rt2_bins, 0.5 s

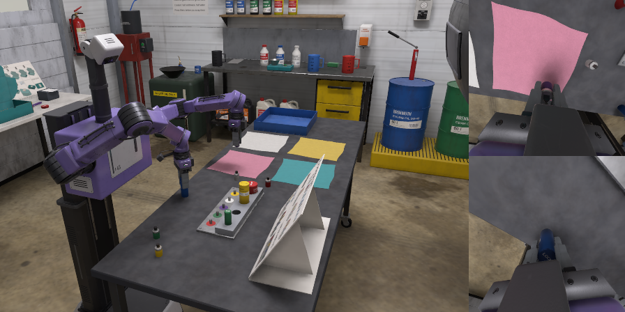R 279 160 60, 0 0 -100, 72 -69 0, 31. L 384 507 132, 0 0 -100, 2 -100 0, 23. Base. Camera 1033 -1098 817, -35 85 -40, 93 37 -2

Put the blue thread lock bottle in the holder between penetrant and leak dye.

0 132 128 143 128 128 127 254 128 128 128 128 128 128 255 128 128 128
